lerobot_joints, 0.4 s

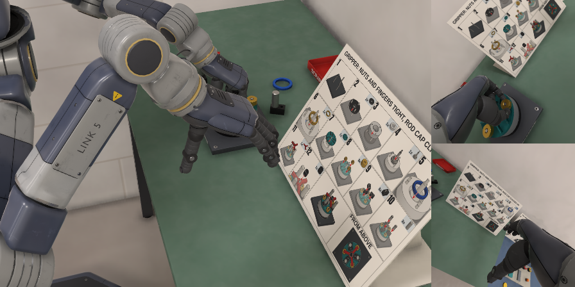R joints 90 71 -50 118 77 -99 15, 375 -381 327, 0 0 -100, 100 0 0, 96, tips 15 -12 123, 21 106 124, 4 106 125, -13 107 122, -28 104 102. L joints 35 53 -88 94 32 -63 37, 512 43 81, 0 -1 -100, -91 42 0, 9, tips 13 -30 124, 15 -64 126, 7 -44 64, -10 -41 57, -21 -41 52. Torso joints 657. Base. Camera 199 -973 865, 20 74 -64, 96 -28 -2
{"right_j1.pos": 90.2, "right_j2.pos": 70.8, "right_j3.pos": -49.7, "right_j4.pos": 118.0, "right_j5.pos": 77.3, "right_j6.pos": -98.5, "right_j7.pos": 14.9, "right_grip.pos": 100, "right_thumb_x.pos": 15.0, "right_thumb_y.pos": -12.1, "right_thumb_z.pos": 123.1, "right_index_x.pos": 21.1, "right_index_y.pos": 105.7, "right_index_z.pos": 124.2, "right_middle_x.pos": 4.0, "right_middle_y.pos": 106.3, "right_middle_z.pos": 125.3, "right_ring_x.pos": -12.5, "right_ring_y.pos": 106.7, "right_ring_z.pos": 121.6, "right_little_x.pos": -28.1, "right_little_y.pos": 104.4, "right_little_z.pos": 102.2, "left_j1.pos": 35.4, "left_j2.pos": 53.0, "left_j3.pos": -88.3, "left_j4.pos": 94.1, "left_j5.pos": 32.2, "left_j6.pos": -62.6, "left_j7.pos": 36.7, "left_grip.pos": 9, "left_thumb_x.pos": 13.1, "left_thumb_y.pos": -30.0, "left_thumb_z.pos": 123.9, "left_index_x.pos": 15.0, "left_index_y.pos": -64.0, "left_index_z.pos": 125.7, "left_middle_x.pos": 6.8, "left_middle_y.pos": -44.1, "left_middle_z.pos": 63.8, "left_ring_x.pos": -9.7, "left_ring_y.pos": -41.1, "left_ring_z.pos": 57.1, "left_little_x.pos": -21.5, "left_little_y.pos": -40.5, "left_little_z.pos": 51.6, "t1.pos": 657.5, "forward.pos": 0.0, "left.pos": 0.0, "turn_left.pos": 0.0}

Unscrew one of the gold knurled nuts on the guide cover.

{"right_j1.pos": 90.2, "right_j2.pos": 70.8, "right_j3.pos": -49.7, "right_j4.pos": 118.1, "right_j5.pos": 77.4, "right_j6.pos": -98.5, "right_j7.pos": 14.9, "right_grip.pos": 100, "right_thumb_x.pos": 14.9, "right_thumb_y.pos": -12.0, "right_thumb_z.pos": 123.1, "right_index_x.pos": 21.1, "right_index_y.pos": 105.6, "right_index_z.pos": 124.3, "right_middle_x.pos": 3.9, "right_middle_y.pos": 106.3, "right_middle_z.pos": 125.3, "right_ring_x.pos": -12.6, "right_ring_y.pos": 106.7, "right_ring_z.pos": 121.6, "right_little_x.pos": -28.2, "right_little_y.pos": 104.3, "right_little_z.pos": 102.2, "left_j1.pos": 31.2, "left_j2.pos": 49.9, "left_j3.pos": -85.8, "left_j4.pos": 95.0, "left_j5.pos": 21.6, "left_j6.pos": -72.3, "left_j7.pos": 51.6, "left_grip.pos": 0, "left_thumb_x.pos": 16.1, "left_thumb_y.pos": -47.1, "left_thumb_z.pos": 118.7, "left_index_x.pos": 18.2, "left_index_y.pos": -43.6, "left_index_z.pos": 118.4, "left_middle_x.pos": 6.8, "left_middle_y.pos": -44.9, "left_middle_z.pos": 63.1, "left_ring_x.pos": -10.2, "left_ring_y.pos": -43.6, "left_ring_z.pos": 55.5, "left_little_x.pos": -21.7, "left_little_y.pos": -41.9, "left_little_z.pos": 50.4, "t1.pos": 657.5, "forward.pos": 0.0, "left.pos": 0.0, "turn_left.pos": 0.0}
